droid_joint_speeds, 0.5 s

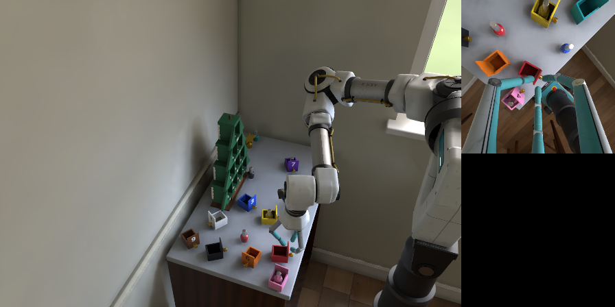R joints 74 28 -116 129 57 -85 -86, 351 -58 861, 5 -16 -99, -96 -26 0, 21, tips 0 -17 199, 15 8 199, -14 8 200. Torso joints 480. Base. Camera 210 758 1912, 29 -71 -64, -93 -37 -1

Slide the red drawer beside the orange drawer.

[-0.01, 0.00, -0.01, -0.01, -0.02, 0.01, -0.01, 0.88, 0.000, 0.000, 0.000, 0.000, 0.000, 0.000, 0.000, 0.000, 0.000, 0.000, 0.000, 0.000, 0.000]
